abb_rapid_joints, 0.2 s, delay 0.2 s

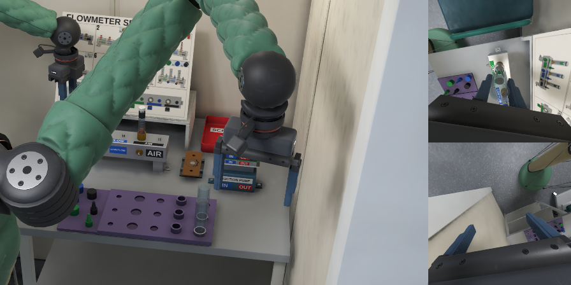R joints 121 14 53 130 50 91 26, 80 -649 565, 0 0 -100, 0 100 0, 110. L joints 113 25 -124 99 108 -64 143, 786 50 218, 0 0 -100, 98 -19 0, 33. Torso joints 764. Base. Camera -871 -811 1272, 82 20 -54, 28 -96 7
T_ROB_R: MoveAbsJ [120.9,14.0,52.8,129.7,49.5,90.6,26.1], vmax, fine, tool0;
T_ROB_R: g_MoveTo 110.0;
T_ROB_L: MoveAbsJ [112.6,25.3,-123.9,99.4,107.9,-64.1,142.9], vmax, fine, tool0;
T_ROB_L: g_MoveTo 32.7;
Set_torso [763.8];
Set_base [0.0,0.0,0.0];

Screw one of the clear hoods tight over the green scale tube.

T_ROB_L: MoveAbsJ [112.3,25.3,-124.0,99.4,107.6,-63.9,143.0], vmax, fine, tool0;
T_ROB_L: g_MoveTo 27.9;
